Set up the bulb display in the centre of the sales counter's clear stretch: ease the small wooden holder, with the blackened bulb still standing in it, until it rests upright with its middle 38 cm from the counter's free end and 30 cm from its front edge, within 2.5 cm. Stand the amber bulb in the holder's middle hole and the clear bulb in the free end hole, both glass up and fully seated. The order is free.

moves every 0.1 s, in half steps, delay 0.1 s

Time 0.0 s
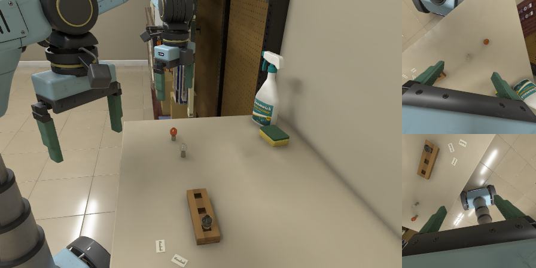C530 R458565352500600500445500417110e403522303 L489572429501600500555500583110e456505495

hold
R493500489
R480500471
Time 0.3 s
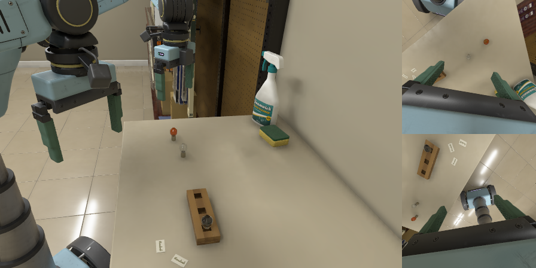C530 R458565351500600500445500417110e402522302 L489572429501600499555500583110e456505495

R466500449
R455500433
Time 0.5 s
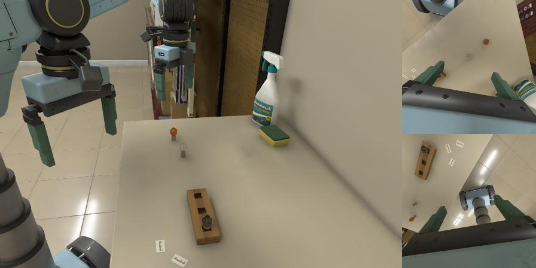C530 R454565346500600500444500417110e399523296 L489572429501600499555500583110e456505495

R455500435
R466500449
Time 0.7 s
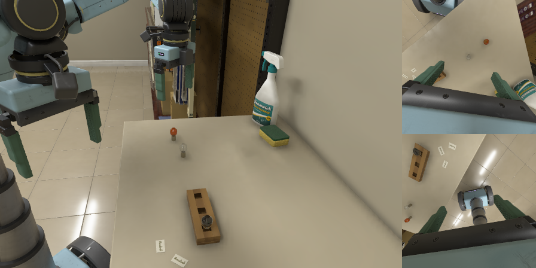C530 R449565339501600500445500417110e393523290 L489572429501600500555500583110e456505495

R480500471
hold
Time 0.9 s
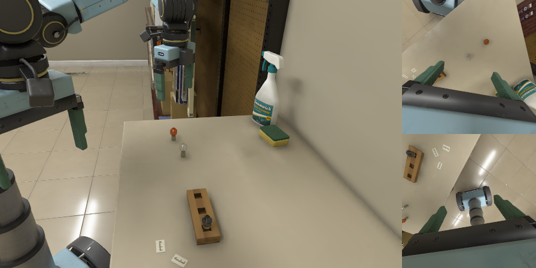C530 R447565335501600500444500417110e390524287 L489572429501600499555500583110e456505495

hold
R500500500
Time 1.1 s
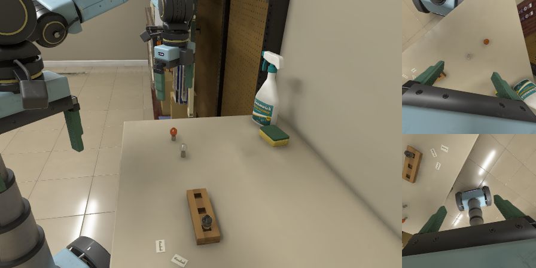C530 R447565335500600500445500417110e390524287 L489572429501600499556500583110e456505495

L500500502
L502500506
L505500512498502498500
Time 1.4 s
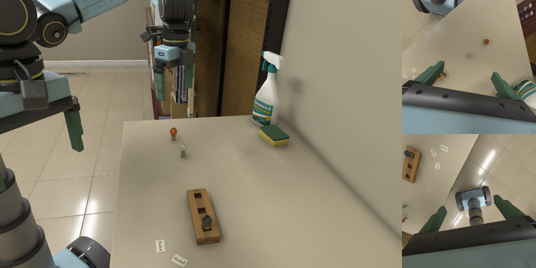C530 R447565335500600500445500417110e390524286 L489572429501600500555500583110e455506496

L509500521496504498500
L508502525496506498500e486530527
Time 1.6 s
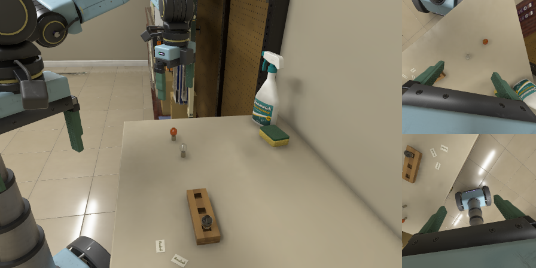C530 R447565335500600500445500417110e390524287 L490572431502600499556500583110e454509498

L508504529494508498500e484538529
L508508527492510497500
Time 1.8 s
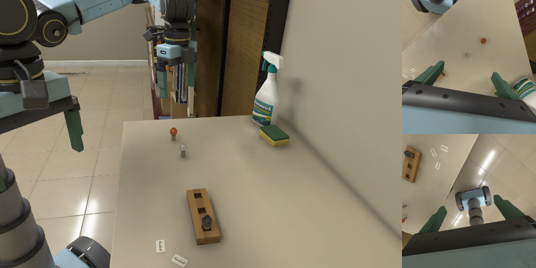C530 R447565335500600500445500417110e390524287 L491572434502600497558501581110e452513502

L508514523492514497500
L507520515492518497500e490570521
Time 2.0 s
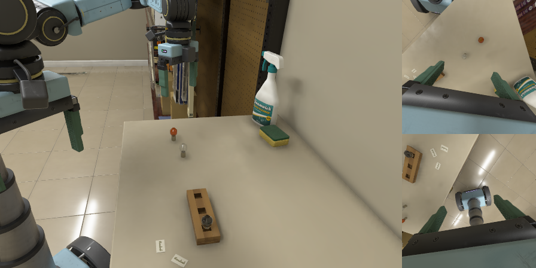C530 R447565335500600500444500417110e390524286 L492573437503600493562503579110e451521505

L504522500492522497500e497574512
L503522486490526497500e506580498
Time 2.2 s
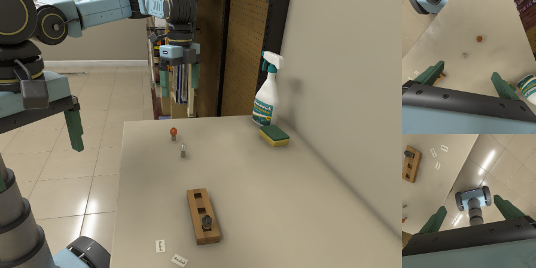C530 R447565335500600500445500417110e390523286 L493575438504599490567505574110e451529506

L502522474490530497500e511582489
L503520460492532495500
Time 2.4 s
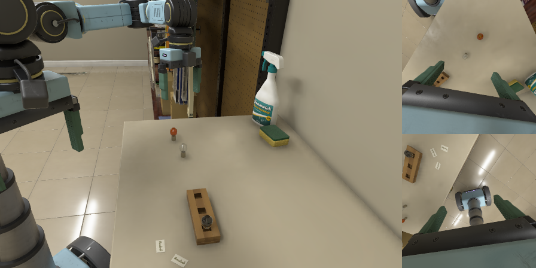C530 R447565335500600500445500417110e390523286 L493578436503599486575507566110e452538505

L502514448492534493500
L500508440493536491500
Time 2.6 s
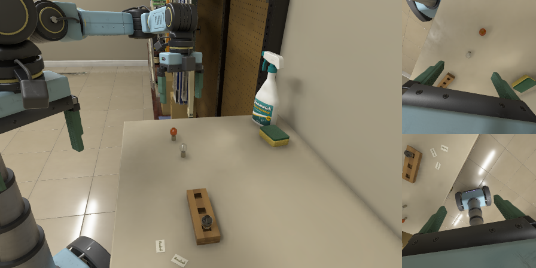C530 R447565335500600500445500417110e390523286 L493580431503598482583507556110e454546501

L498502438495536492500
L498496438497534492500
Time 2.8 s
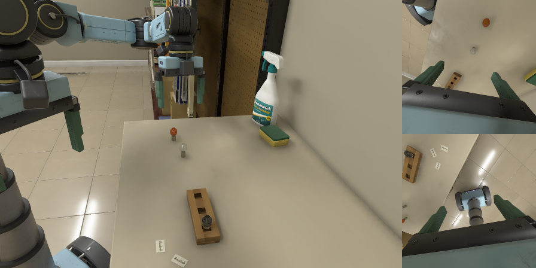C530 R447565335500600500444500417110e390523286 L493580424504598480590506544110e458552496

L498492442497530490500
L498492450497526490500
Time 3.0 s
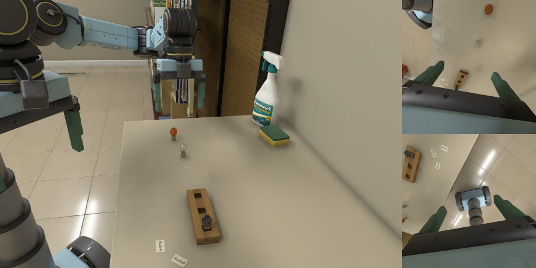C530 R447565335500600500445500417110e390523286 L493580418504597478595503532110e461556490

L499492462499520492500
L500492472500512496500e516504477
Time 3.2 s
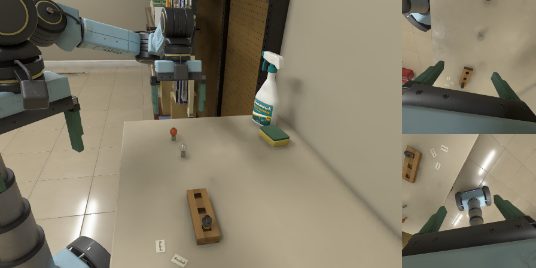C530 R447565335500600500444500417110e390523286 L492579413506597477597500523110e463558486

L499496486500506498500
hold
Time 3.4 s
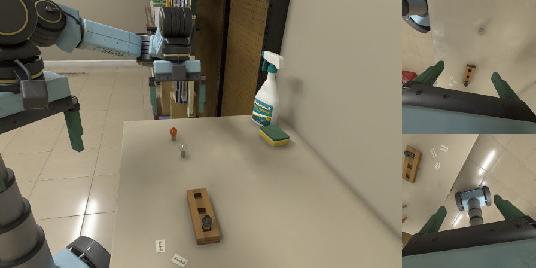C530 R447566335500600500445500417110e390523286 L492578410506597477598499519110e464558485

hold
L500500500
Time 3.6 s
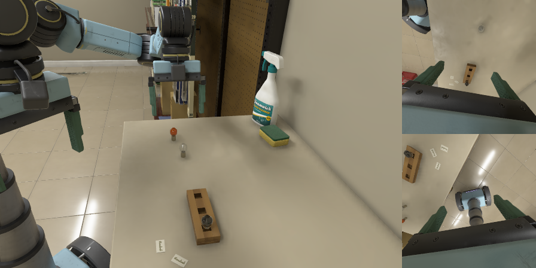C530 R447565335500600500444500417110e390523286 L492578410506597477598498519110e464558485

hold
L503502492500500500462
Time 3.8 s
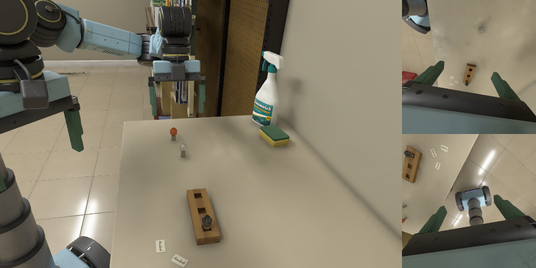C530 R447565335500600500444500417110e390523286 L492578410506597477598498519110e464558485

L510510473504500500500e518498473
L520518449508500503500e532494450
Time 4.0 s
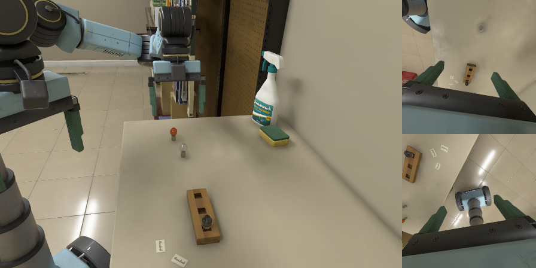C530 R447565335500600500444500417110e390524286 L493579409506597477598498519103e466558482

L529526424510500503500e541490427
L536530410512500503500e543492407
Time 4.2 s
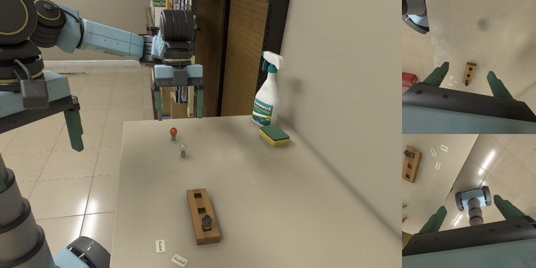C530 R447565335500600500445500417110e390524287 L495581402505598480598499519075e470557475

L539532405514500503500e540488395
L537534404514500503500e530494390
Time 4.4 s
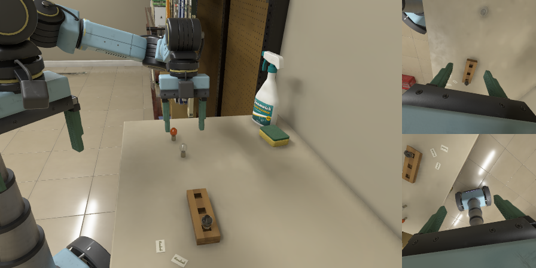C530 R447565335500600500445500417110e390524287 L500584392504599485598499519072e475556463

L537538406512500503500
L534548410512500503500
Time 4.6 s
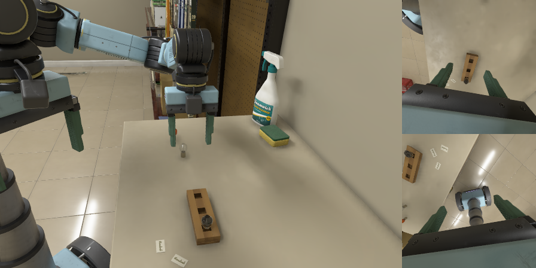C530 R447565335500600500445500417110e390524287 L504588382502600490598500519072e477556450

L532558418512498501500
L525566434510498501500
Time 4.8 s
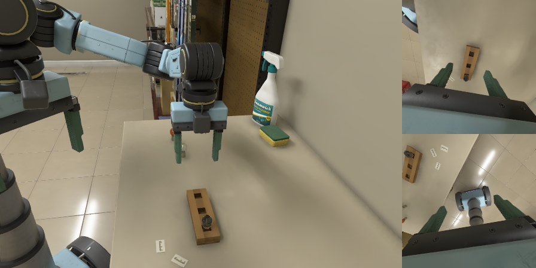C530 R447565335500600500444500417110e390524287 L507594372501600495598500519072e477556439

L515562459506500500500
L507550482504500500500
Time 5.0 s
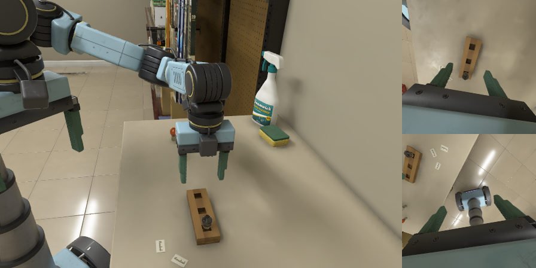C530 R447565335500600500445500417110e390524287 L510601366500600499598500520072e476558431

L502532494
L500516498
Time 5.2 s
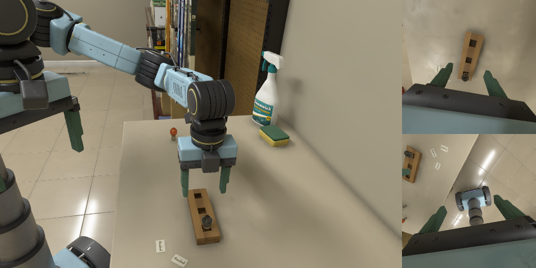C530 R447565335500600500445500417110e390524287 L510605365500600501598500520072e475559430

hold
hold
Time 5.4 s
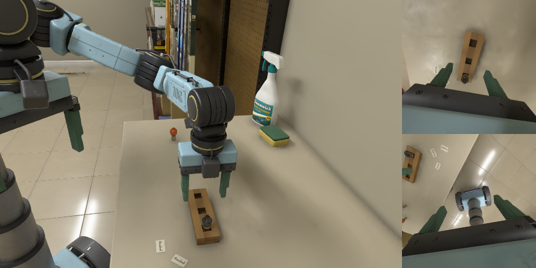C530 R447565335500600500444500417110e390524287 L510606364500600500598500519072e475559430

hold
hold
hold
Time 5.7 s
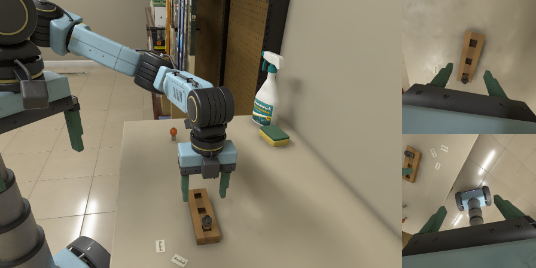C530 R447565335500600500444500417110e390524287 L510606364500600500598500520072e475559430

L500528504
L498556506
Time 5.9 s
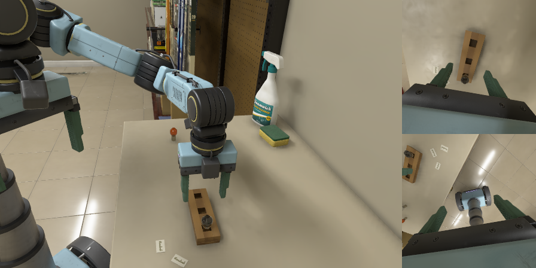C530 R447565335500600500444500417110e390524287 L510608365500600500598500520072e475560430

L498566506
L498558502
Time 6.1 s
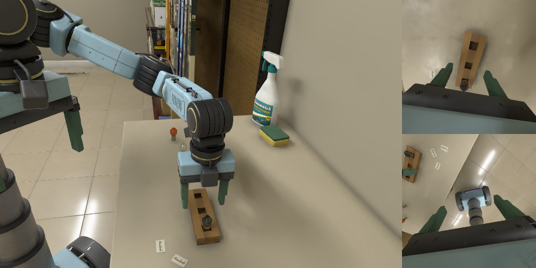C530 R447565335500600500444500417110e390524287 L510616365500600500598500520072e474563431

L498538500
L500518500
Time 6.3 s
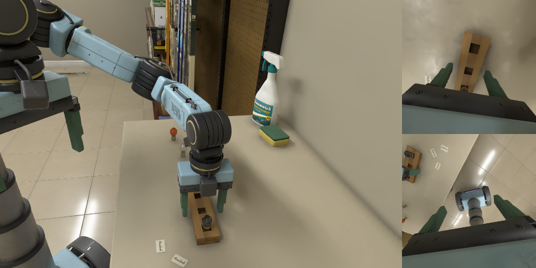C530 R447565335500600500444500417110e390524287 L510620365500600500598500520072e473565430

L500508500
hold
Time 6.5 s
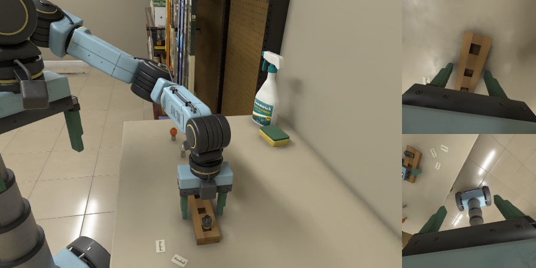C530 R447565335500600500445500417110e390524287 L510621365500600500598500520072e473565430

L500500500
L500498500500500500475
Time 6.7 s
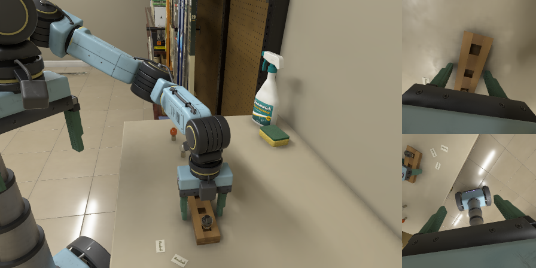C530 R447565335500600500445500417110e390524287 L510621365500600500598500520072e473566430

hold
hold
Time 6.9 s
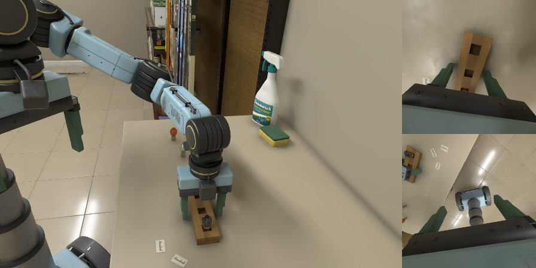C530 R447565335500600500445500417110e390524287 L510621365500600500598500519055e473565430

hold
hold
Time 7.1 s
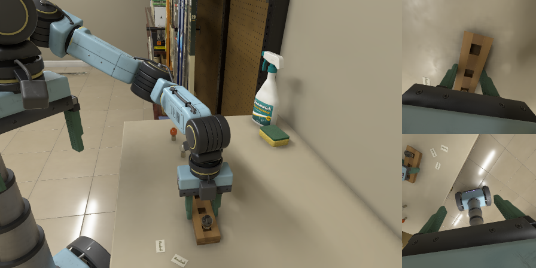C530 R447565335500600500445500417110e390524287 L510621365500600500598500520050e473565430

hold
L502500504
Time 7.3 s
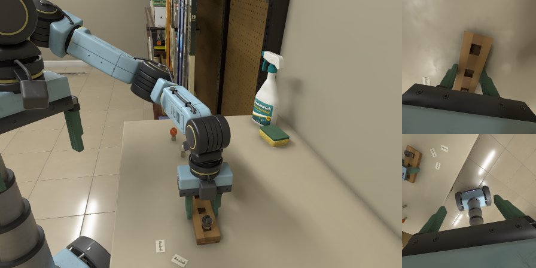C530 R447565335500600500445500417110e390524287 L510621365500600500598500520050e473565430

L505500510
L509500521
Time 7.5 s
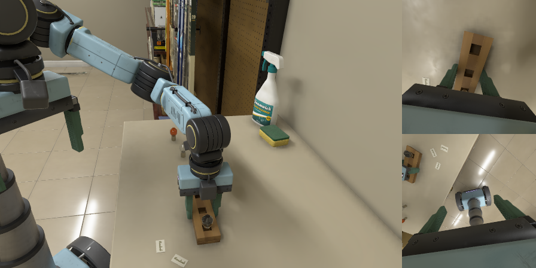C530 R447565335500600500445500417110e390524287 L510621366500600500598500520050e473565431

L512500529
L517500539
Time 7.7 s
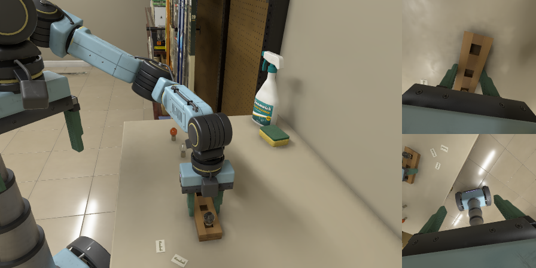C530 R447565335500600500445500417110e390524287 L512621369500600500598500519050e473566433

L523500548
L524500552
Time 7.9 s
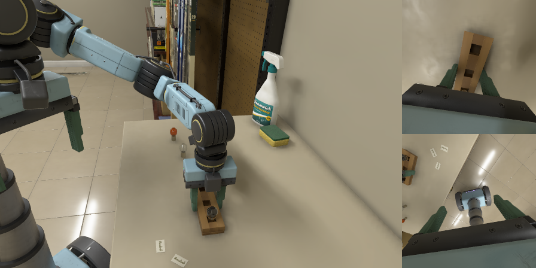C530 R447565335500600500444500417110e390524287 L514621375500600500598500520050e474565437

L524500556
L526500558e505490542
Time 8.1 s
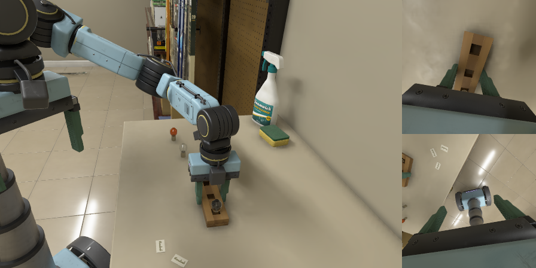C530 R447565335500600500445500417110e390524287 L517621380500600500598500519050e474565442

L526500558e503490540
L526500558e501492538
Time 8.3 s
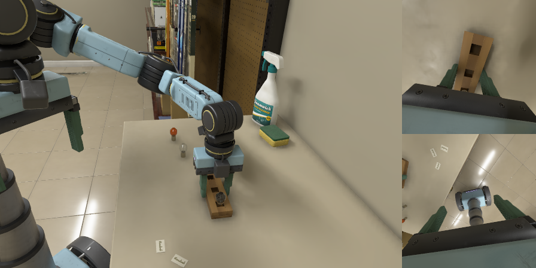C530 R447565335500600500445500417110e390524287 L519621387500600500598500519050e474564446

L526500558e499492538
L524500554
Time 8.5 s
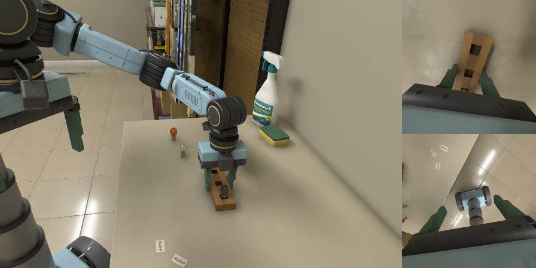C530 R447565335500600500445500417110e390524287 L522621393500600500598500519050e474563451

L523500550
L519500541
